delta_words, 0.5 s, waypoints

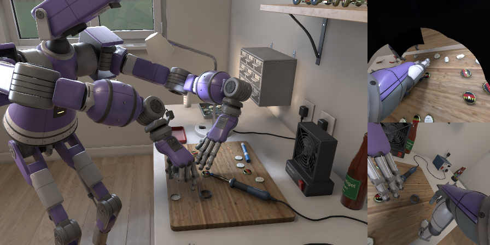R -10 486 699, 0 100 0, 76 0 -65, 46, tips 15 5 123, 15 89 124, 6 44 74, -10 40 66. L 117 485 858, 15 98 15, 68 -21 70, 30, tips 56 -103 75, 27 -144 97, 4 -153 102, -17 -145 97. Camera 1316, 0 40 92, 100 1 0

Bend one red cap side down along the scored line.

R left 11 down 19 near 6 cw 1 close 19t501512484i501488483m500500499r500500499 L right 0 close 1t499500500i500500499m500500500r500500500
